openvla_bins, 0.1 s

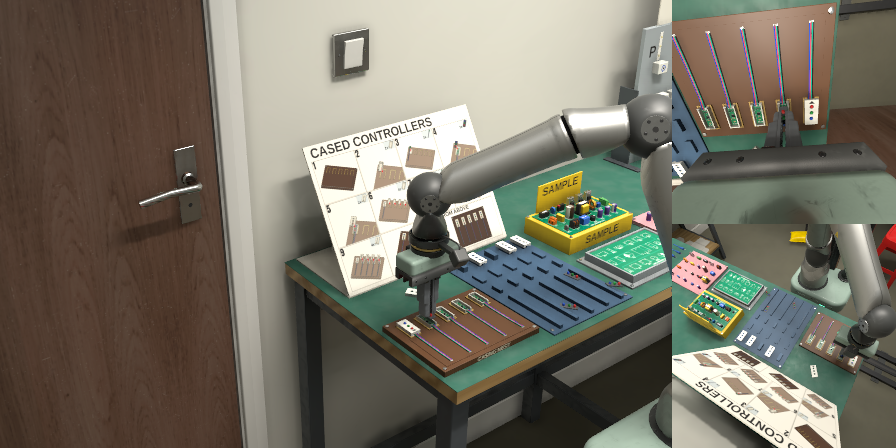R 164 150 1505, 3 89 45, -82 28 -50, 4. Camera 857, -2 -89 -45

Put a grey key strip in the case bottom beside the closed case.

128 129 129 128 128 128 0
